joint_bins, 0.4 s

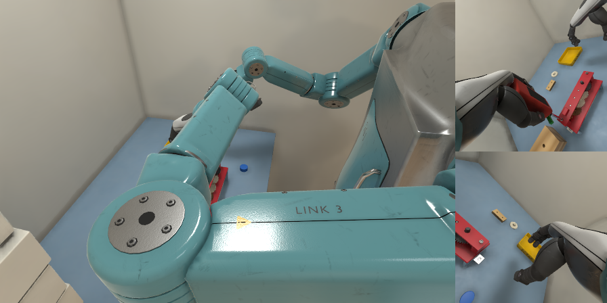R joints 24 37 -16 111 33 -80 19, 499 -282 175, 0 0 -100, 99 13 0, 69, tips 15 4 124, 24 89 125, 6 89 125. L joints 86 20 -89 112 43 -80 76, 465 -8 258, 5 -1 -100, -95 31 -5, 36, tips 16 -18 124, 24 -69 125, 6 -69 125. Torso joints 372. Base. Camera 251 419 657, 23 -74 -63, -96 -29 0

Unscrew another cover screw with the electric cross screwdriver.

128 128 128 128 128 128 128 185 128 128 128 128 128 128 128 128 128 128 128 128 128 128 128 128 56 128 128 128 128 128 128 128 128 128 128 128 128 128
